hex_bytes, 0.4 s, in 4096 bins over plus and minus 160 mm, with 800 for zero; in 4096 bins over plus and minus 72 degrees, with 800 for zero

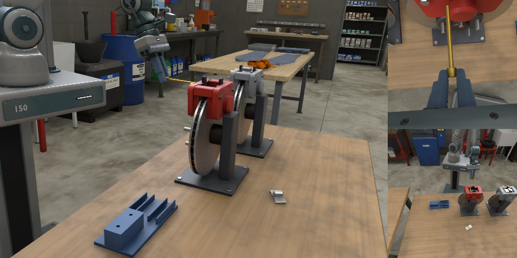R -77 182 989, 38 91 -17, -39 -1 -92, 11. Base. Camera 1195, 2 32 95, 100 -5 0

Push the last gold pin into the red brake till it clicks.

8B37FC8457FE81C800FFF800800800
